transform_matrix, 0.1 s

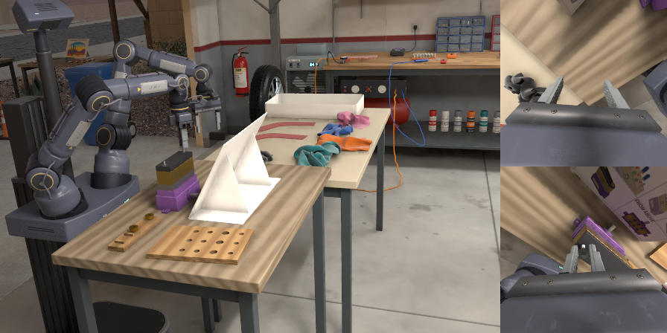R 419 117 194, 0 0 -100, 71 -71 0, 20. L 398 376 181, 0 0 -100, -71 -71 0, 74. Base. Camera 1300 -1497 723, -34 88 -33, 94 34 -6
right matrix: 0.706 0.708 -0.001 0.419 0.708 -0.706 0.004 0.117 0.002 -0.003 -1.000 0.194; gripper: 0.020
left matrix: 0.708 -0.706 0.004 0.398 -0.706 -0.708 -0.004 0.376 0.005 0.000 -1.000 0.181; gripper: 0.074
base: 0.000 0.000 0.000

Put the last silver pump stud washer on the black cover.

right matrix: 0.706 0.708 -0.001 0.421 0.708 -0.706 0.003 0.121 0.001 -0.003 -1.000 0.194; gripper: 0.000
